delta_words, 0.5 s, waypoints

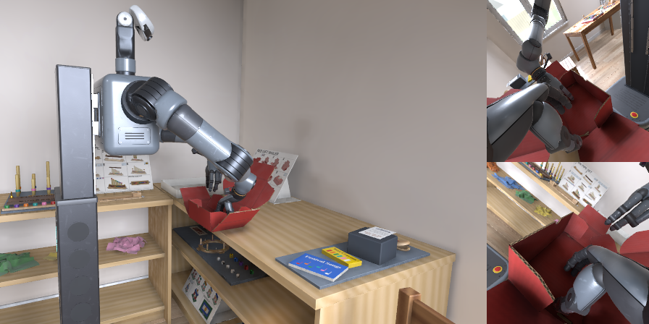R -65 436 1352, -5 100 -4, -59 0 81, 54, tips 17 11 124, 27 82 125, 6 81 125, -13 40 67. L -146 322 1514, -10 99 -4, -39 0 92, 54, tips 17 -11 124, 27 -82 125, 6 -82 125, -13 -40 67. Base. Camera 1216, 0 13 99, 100 -3 0

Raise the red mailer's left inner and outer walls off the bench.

R left 1 down 6 near 3 tipnear 1 open 2t500500500i500500500m500504502r500500500 L right 31 down 14 away 34 tipnear 1 cw 3 tipleft 2 close 14t500494500i500505500m500506499r500500500 B500500500
